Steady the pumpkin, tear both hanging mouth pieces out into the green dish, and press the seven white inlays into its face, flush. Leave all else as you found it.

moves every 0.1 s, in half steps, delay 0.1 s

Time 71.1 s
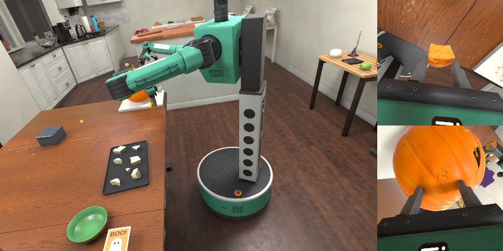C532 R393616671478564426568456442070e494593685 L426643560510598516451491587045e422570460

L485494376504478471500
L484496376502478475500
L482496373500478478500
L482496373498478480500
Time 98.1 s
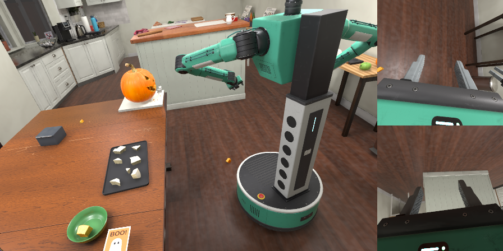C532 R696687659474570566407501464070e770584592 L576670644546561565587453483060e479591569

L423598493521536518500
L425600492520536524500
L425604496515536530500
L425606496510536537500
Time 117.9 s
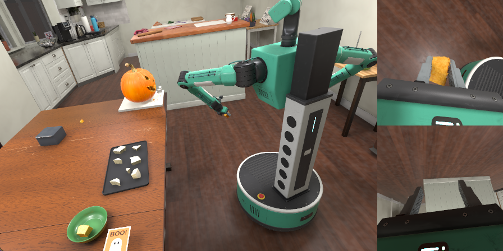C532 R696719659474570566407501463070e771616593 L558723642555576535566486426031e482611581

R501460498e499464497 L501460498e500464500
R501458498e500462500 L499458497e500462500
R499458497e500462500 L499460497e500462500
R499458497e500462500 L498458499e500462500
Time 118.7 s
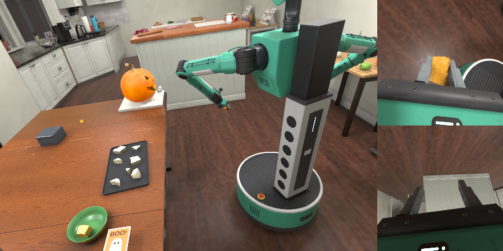C532 R696703659474570566407501463070e771601593 L558707642555576535566486426031e482596581

R500456500e499460502 L498458499e500462500
R501456498e499458502 L498456499e500460500
R501458498e498462499 L499456497e500462500
R499458497e499464497 L501458498e500464500
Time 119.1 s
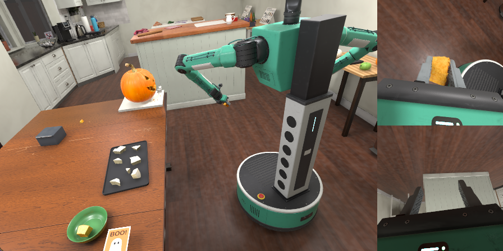C532 R697693659475570566407501463070e771590593 L558697642555576535566486426031e482585581

R499462497e499468497 L501464498e503468499
R499470497e498474495 L499470497e503474499
R501480498e498484495 L499480497e501484498
hold
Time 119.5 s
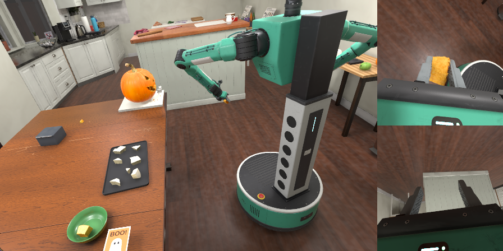C532 R697687659475571566407501464070e771585591 L558691642555576535566486426031e482579581

hold
R498496499
hold
hold
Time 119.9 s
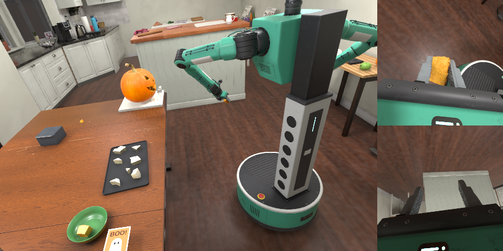C532 R696687659475570566407501464070e771584592 L558691642555576535566486426031e482579581

L486486487498494490496
L469474476497486477500
L447462460493476465500
L429450448491470455500
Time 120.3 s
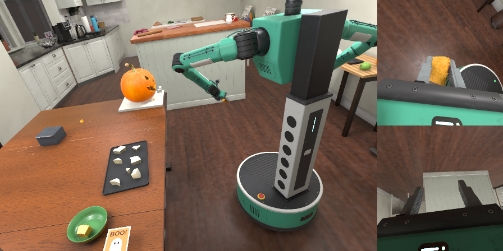C532 R697687659474571566407500463070e771584592 L554688639560571537569477432030e478582572

L417442441487466449500
L410440436483466447500
L412440432478468449500e478492373
L411442429473472451500e480468398
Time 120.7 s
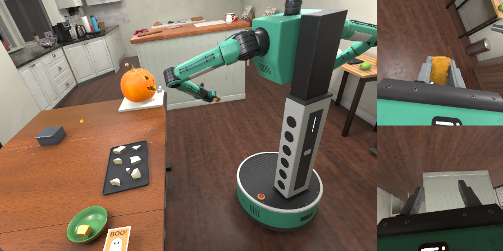C532 R696687659475570566407501464070e771584591 L534675625572550547569441458030e466590531

L412444426469474456500e483456412
L413446424466476462500e486448420
L415450420465478465500e490442426
L415454418461478470500
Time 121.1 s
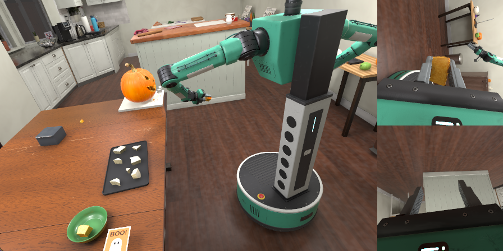C532 R696687659475570566407501463070e771584592 L515664609576542550554417488030e463579513

L413456417459478474500
L416458416457480479500
L415460414455480483500
L419462413453480487500
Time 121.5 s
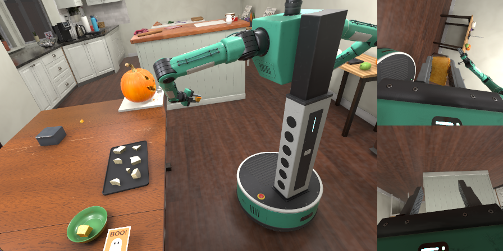C532 R696687659475570566407501464070e771584592 L499656594575544549541411519030e464569501

L417464410452478490500
L417466410450476494500
L417470408450476500500
L416470406449474507500
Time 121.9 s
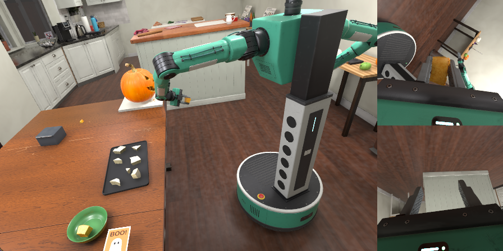C532 R696687659475570566407501464070e771584592 L481649575570557544529422556030e467559487

L419472405450472509500
L419472405450470511500
L417474404449468517500e529468453
L416476401449468522500
